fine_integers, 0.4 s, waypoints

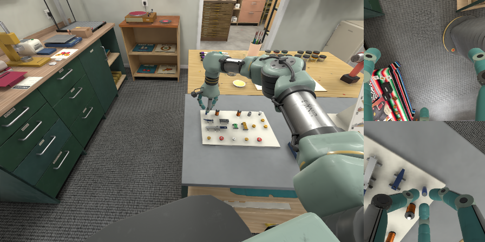R 635 -335 52, 0 0 -100, 95 -31 0, 19, tips 0 -18 146, 15 9 146, -15 8 147. L 336 444 397, 0 0 -100, 0 -100 0, 142, tips 0 82 147, 71 -41 147, -71 -41 147. Base. Head -18 45. Camera 103 -24 565, 67 -22 -71, -31 -95 0
63488,-33463,5224,-25440,-18396,-21,1897,0,-1768,14634,1515,859,14636,-1525,827,14652,33563,44409,39681,31401,16,-27,14210,0,8201,14657,7110,-4103,14653,-7108,-4107,14653,0,0,0,-3155,7861

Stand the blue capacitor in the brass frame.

63526,-33447,3492,-25440,-18398,-44,1932,0,-1779,14634,1549,867,14649,-1561,836,14666,33547,44401,39688,31407,17,-10,14210,0,8201,14657,7110,-4103,14653,-7108,-4107,14652,11,7,3,-3137,7856
